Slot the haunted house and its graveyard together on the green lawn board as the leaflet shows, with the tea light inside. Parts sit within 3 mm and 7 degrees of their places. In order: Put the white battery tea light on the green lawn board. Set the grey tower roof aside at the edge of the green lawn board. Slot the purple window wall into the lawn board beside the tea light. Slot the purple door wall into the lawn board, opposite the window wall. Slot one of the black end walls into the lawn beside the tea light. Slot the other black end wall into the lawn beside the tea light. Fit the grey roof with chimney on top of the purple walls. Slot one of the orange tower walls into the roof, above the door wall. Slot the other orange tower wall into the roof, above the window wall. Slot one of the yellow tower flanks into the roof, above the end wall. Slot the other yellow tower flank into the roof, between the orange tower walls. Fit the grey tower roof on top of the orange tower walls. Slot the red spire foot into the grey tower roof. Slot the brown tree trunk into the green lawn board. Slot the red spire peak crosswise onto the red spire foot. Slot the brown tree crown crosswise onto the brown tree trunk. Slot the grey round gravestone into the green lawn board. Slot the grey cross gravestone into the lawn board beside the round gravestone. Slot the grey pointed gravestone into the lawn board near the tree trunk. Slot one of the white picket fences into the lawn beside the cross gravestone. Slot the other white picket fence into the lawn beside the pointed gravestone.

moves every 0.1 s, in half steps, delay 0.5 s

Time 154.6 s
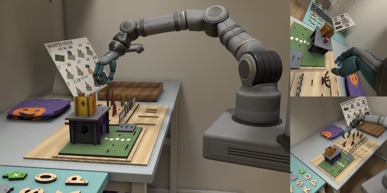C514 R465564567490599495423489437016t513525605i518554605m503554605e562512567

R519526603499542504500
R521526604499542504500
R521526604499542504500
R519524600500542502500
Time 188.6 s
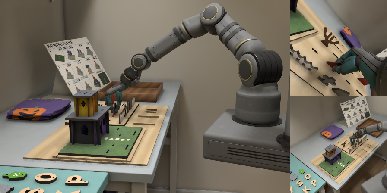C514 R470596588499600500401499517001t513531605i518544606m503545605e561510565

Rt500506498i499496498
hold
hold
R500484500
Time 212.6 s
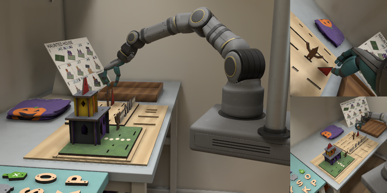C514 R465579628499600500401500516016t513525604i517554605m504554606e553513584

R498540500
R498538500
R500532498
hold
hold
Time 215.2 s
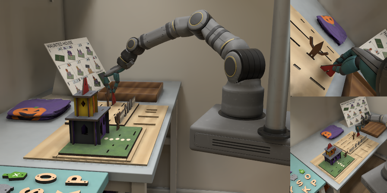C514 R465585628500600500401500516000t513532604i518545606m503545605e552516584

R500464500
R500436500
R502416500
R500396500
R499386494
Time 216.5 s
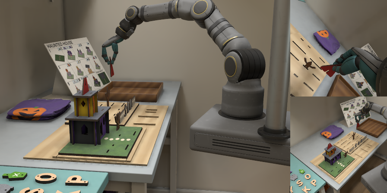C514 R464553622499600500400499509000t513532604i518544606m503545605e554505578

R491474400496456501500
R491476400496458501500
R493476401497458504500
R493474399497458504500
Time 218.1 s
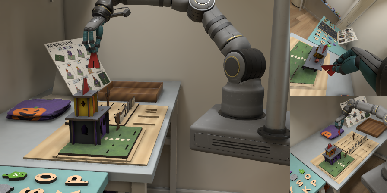C514 R457533548497600493446493416000t513531605i518544605m503544605e548499568

R494506426498470502500
R497532453498482502500t501508497i500496498
R500540482
R501534496
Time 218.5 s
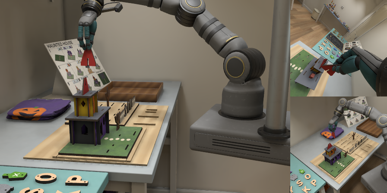C514 R456528529498600491471491405000t513531605i518544605m503544605e538503562

R502520500500500500500
hold
hold
hold
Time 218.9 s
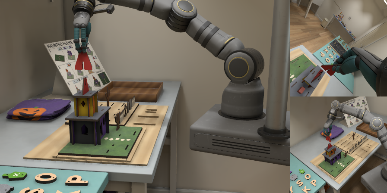C514 R455531516499600490488490401000t513532605i518544605m503544605e530507555

hold
hold
R500504502508498502500
R500510500515496505500
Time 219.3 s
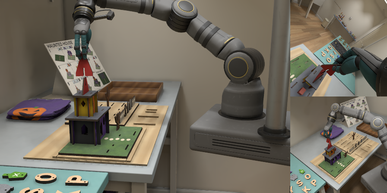C514 R455534516499599490488490401000t514532604i518545605m503544605e531507556

R500522498513496505500
R502530500
R502530502502500500500
R502526502
R500520502
R500516502
hold
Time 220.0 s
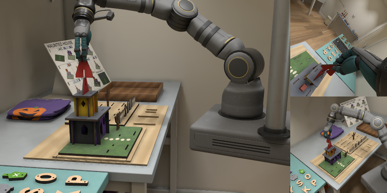C514 R455536516497600496490496401000t514532604i518545605m503544605e531506555

R502504500
hold
hold
hold
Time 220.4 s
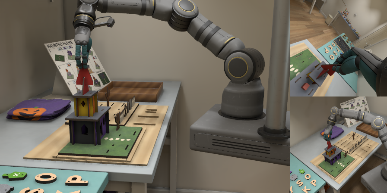C514 R455542516497600497490497401000t514532604i518545605m503544605e532506557

R500506502
R500514502
R500518502
R502516502
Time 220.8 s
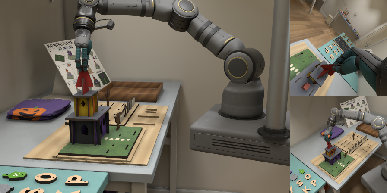C514 R455543516497600497490497401000t514532604i518545605m503544605e532506557

R502514502
R502512502t500505499i499497499m500498499
Rt500502500i500499500m500499500
Rt500499500i500501500m500501500
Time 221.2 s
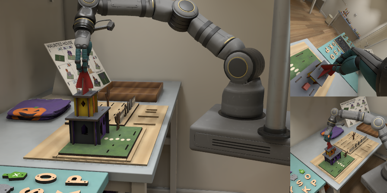C514 R455544516497600497490497401000t514532604i518545605m503544605e532507558

Rt500499500i500501500m500502500
Rt500498500i500502500m500502500
Rt500498500i500503500m500503500
Rt500494500i500506500m500507500
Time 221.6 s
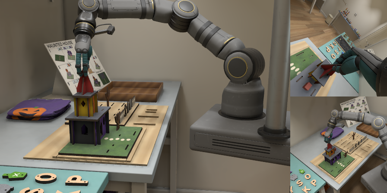C514 R455547516497600497490497401000t513532604i518545605m503544605e532507558

Rt500496500i500506500m500507500
Ri500505500
hold
hold
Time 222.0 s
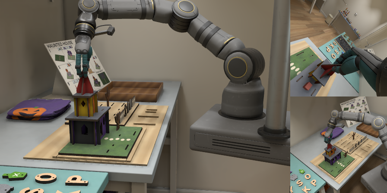C514 R455547516497600497490497401003t513530605i518546606m503546605e532507559

hold
hold
Rt499499500
hold
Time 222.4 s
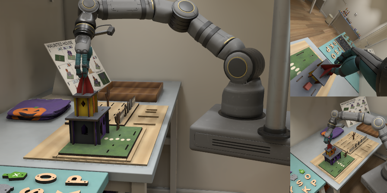C514 R455547516497600497490497401014t513526605i518552606m503553605e532507559

hold
R502484500
R502466502
R501442504
R502434511
R504446533500512500500
R507472560502524500500
R507500579502536500500
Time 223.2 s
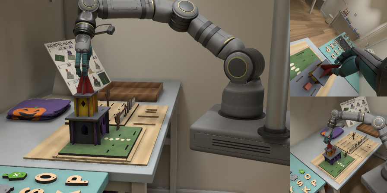C514 R455546516497600497490497401016t513525605i518553606m503553605e532507558

R508520585504540501500
R506530585504544501500
R506532585504544503500e555480533
R506532585504544503500
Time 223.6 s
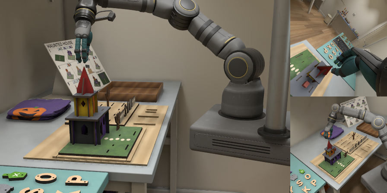C514 R455536519497600498486497401016t512525605i518553606m503554605e532505556

R508532585504544503500
R508532585504544501500
R506532585504544501500
R506532585504542501500
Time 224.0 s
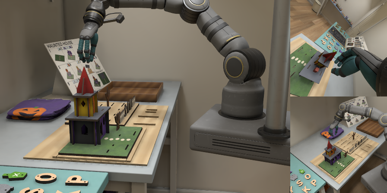C514 R456539535496600501461499408016t512525605i518553606m503554605e542500563

R506532585504542501500
R506532585504544501500
R506532585504544503500
R506532585504544503500
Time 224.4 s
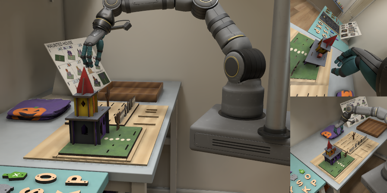C514 R457546550496600504437500422016t512525605i518553606m503554605e551497567

R506532585504544503500
R506532583504544501500
R504532582504544501500
R506532583504542501500
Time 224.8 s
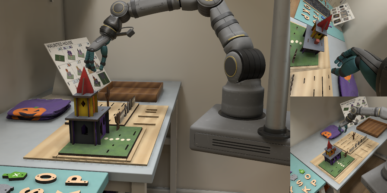C514 R458552566497600507418501443016t512525605i518553606m503554605e556495567

R506532583504542501500
R506532585504544501500
R504532582504544503500
R505534580504542503500
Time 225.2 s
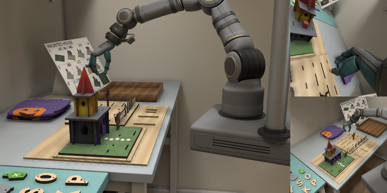C514 R460558582498599510405501468016t512525605i518553606m503554605e558494567

R505538570504536501500
R503540545504522501500
R500538520502510500500
R501524506
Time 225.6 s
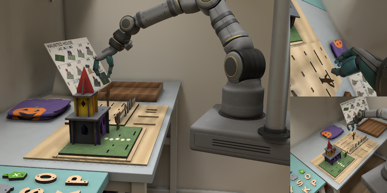C514 R461564597501599512400501496016t512525605i518553606m503554605e556494567

hold
R500502500
hold
hold
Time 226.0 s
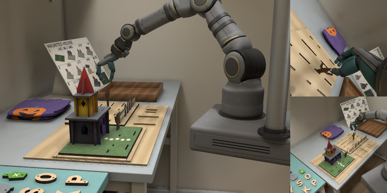C514 R461571608502599513401500515016t512525605i518553606m503554605e552497568

R500512500
R500524500
R500536500
R500538500
R500542500
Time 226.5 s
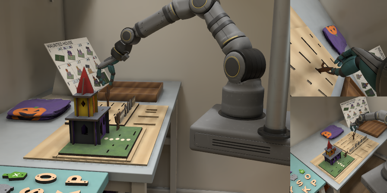C514 R461573609502599514401500516016t512525605i518553606m503554605e552498568

R500542500
R502538500
R502532500
R500518500
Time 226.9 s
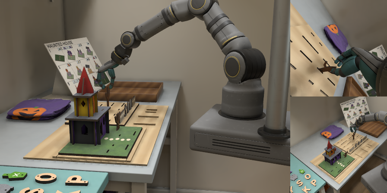C514 R461578609502599513401500516016t512525605i518553606m503554605e551499569

R500508500
hold
Rt500504500i500497500m500497500
Rt500506500i500494500m500495500
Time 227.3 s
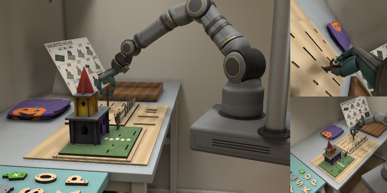C514 R461586609502599513401500516016t512525605i518553606m503554605e549501571

Rt500506500m500494500
Rt500506500i500494500m500494500
Rt500506500i500494500m500494500
Rt500506500i500494500m500494500
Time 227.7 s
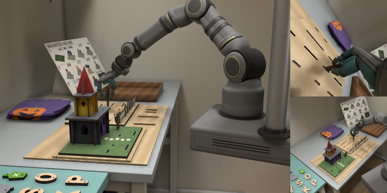C514 R461587609502599514401500516016t512525605i518553606m503553605e548502571

Rt500504499i499497499m500499499
Rt501507497i499496498m501499498
R500498502i499497498
R500490502t501508497i500498498
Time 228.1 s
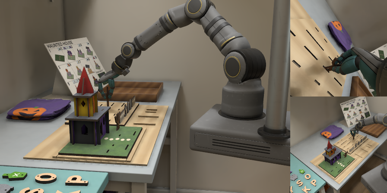C514 R461587609502599514401500516003t513531605i518547606m503547606e548502571

R500478500i500499498
R500472500
R500470500
R500480502
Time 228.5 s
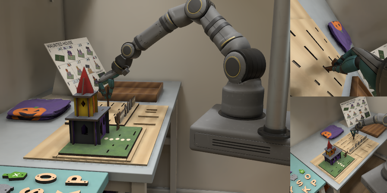C514 R461587609502599514401500516001t512531605i518544606m504545605e548502571

hold
hold
hold
R501484496
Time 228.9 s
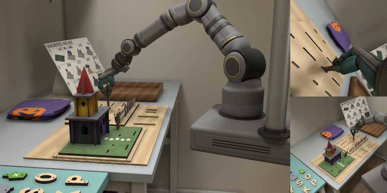C514 R461584609502599514401500516001t512533605i518545605m504546605e549501571

R504472489500496500500
R508466471502484500500
R513472454502470500500
R515478444502460502500
R516482438502456502500
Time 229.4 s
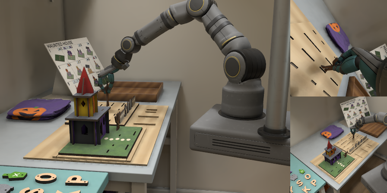C514 R461582609502599513401500516000t513533605i518546605m504546605e550500570

R516484438500456502500
R516484438500456500500
R516482438500458502500
R516482438502458502500
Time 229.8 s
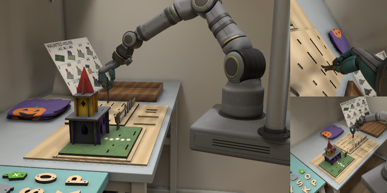C514 R463576603500599515400500504000t513533605i518546605m504546605e553497569

R516482438502456502500
R516484438500456500500e525510519
R516484438500456500500
R516484440500458502500
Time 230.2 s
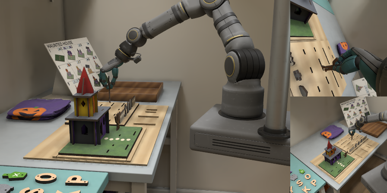C514 R466573591495599515403499476000t513533605i518546605m504546605e561496572

R516484440500458502500
R516484440502458500500
R516484438502456500500
R516484438502456500500
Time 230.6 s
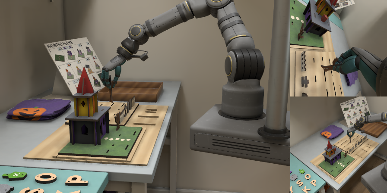C514 R468570579490598514413498450000t513533605i518546605m504546605e566496574

R516484440500458502500
R516482440500458502500
R516482440500458502500
R514484440502456500500
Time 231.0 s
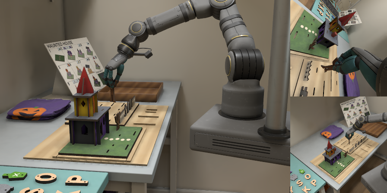C514 R471567568485598512430498429000t513533605i518546605m504546605e569498576

R514486440502456500500
R513490441502460500500
R511512453500472500500
R508534469500484500500
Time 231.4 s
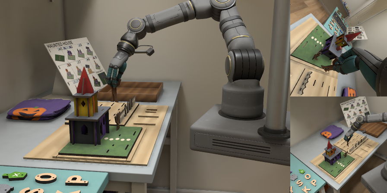C514 R474564556481598508452498412000t513533605i518546605m504546605e569499578

R505542487
R503536496498498500500
R500520500
hold
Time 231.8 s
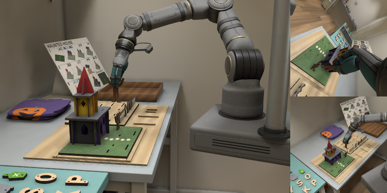C514 R477562545479598504477499403000t513533605i518546605m504546605e566501579

hold
hold
R502510502500496502500
R504520503500494502500
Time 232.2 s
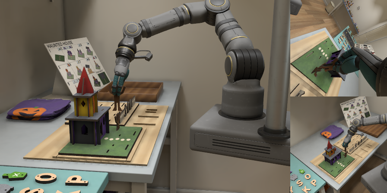C514 R477569542479598503481499402000t513533605i518546605m504546605e564503580

R502530502
R500532502
R500530502
R500524500
R500518500
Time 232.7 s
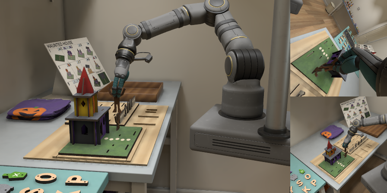C514 R477570542478597502483498402000t513533605i518546605m504546605e564504581

R500514500
R500510502
hold
hold
